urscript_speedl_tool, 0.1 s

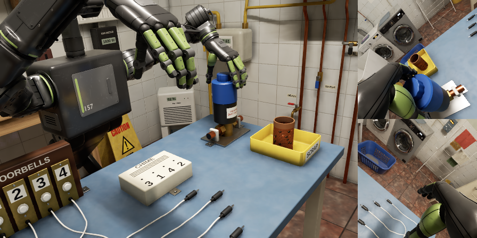R -38 108 466, 0 100 0, 80 0 -60, 96, tips 15 -12 123, 21 106 124, 4 106 125, -13 107 122, -28 104 102. L 119 243 876, -1 100 0, -72 -1 70, 96, tips 15 11 123, 21 -104 125, 3 -105 125, -12 -105 122, -28 -103 103. Base. Camera 430, -3 38 93, 100 9 0

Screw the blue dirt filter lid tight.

speedl(in_tool([-0.001, 0.004, 0.002, 0.00, 0.00, 0.00]), a=5) # right
rq_move(0) # right
set_thumb([0.000, 0.000, 0.000]) # right
set_index([0.000, 0.000, 0.000]) # right
set_middle([0.000, 0.000, 0.000]) # right
set_ring([0.000, 0.000, 0.000]) # right
set_little([0.000, 0.000, 0.000]) # right
speedl(in_tool([0.005, -0.005, 0.002, 0.03, -0.01, -2.08]), a=5) # left
rq_move(0) # left
set_thumb([0.000, 0.000, 0.000]) # left
set_index([0.000, 0.000, 0.000]) # left
set_middle([0.000, 0.000, 0.000]) # left
set_ring([0.000, 0.000, 0.000]) # left
set_little([0.000, 0.000, 0.000]) # left
set_base([0.000, 0.000, 0.00])
